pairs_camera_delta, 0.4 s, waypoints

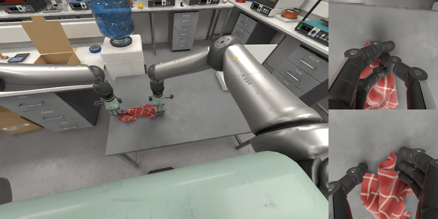R -36 -8 771, 1 57 82, 16 81 -56, 50, tips 0 -34 145, 23 33 146, 0 33 146, -23 33 146. L -301 21 725, 0 57 82, -16 -81 56, 0, tips 0 4 143, 23 8 141, 0 -11 147, -23 12 140. Base. Head -10 55. Camera 1427, 0 -57 -82

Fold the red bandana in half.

R: position x=-1 y=+3 z=+2 grip=-7 thumb thumb_x=+0 thumb_y=+4 thumb_z=+0 index index_x=+0 index_y=-5 index_z=+0 middle middle_x=+0 middle_y=-5 middle_z=+0 ring ring_x=+0 ring_y=-4 ring_z=+0 | L: position x=+0 y=+0 z=+0 thumb thumb_x=+0 thumb_y=-17 thumb_z=-11 index index_x=+0 index_y=+0 index_z=+0 middle middle_x=+0 middle_y=+19 middle_z=-7 ring ring_x=+0 ring_y=+0 ring_z=+0
